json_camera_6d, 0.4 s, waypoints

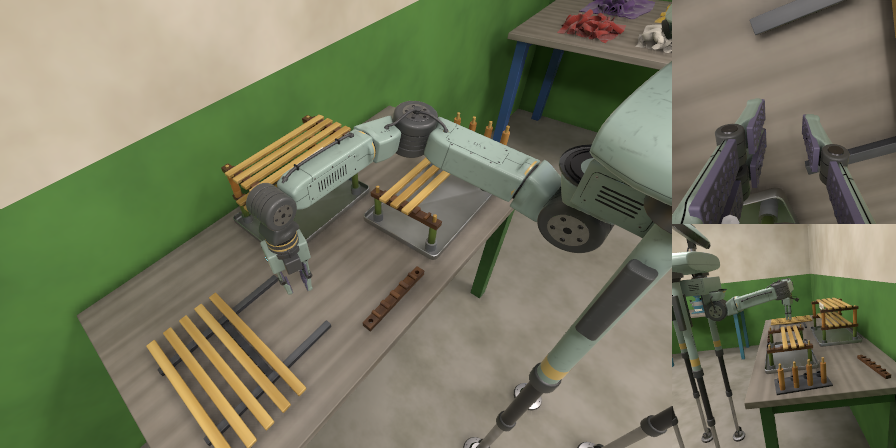R -89 135 834, 11 68 73, -89 38 -23, 30. Base. Camera 1552, -10 -68 -73
{"arm": {"position": [-0.089, 0.135, 0.834], "rotation": [0.433, 0.626, -0.648, -0.895, 0.385, -0.226], "gripper": 0.030}, "base": [0.000, 0.000, 0.000]}

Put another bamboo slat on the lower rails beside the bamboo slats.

{"arm": {"position": [-0.198, 0.232, 0.808], "rotation": [0.710, 0.465, -0.529, -0.697, 0.570, -0.435], "gripper": 0.030}, "base": [0.000, 0.000, 0.000]}
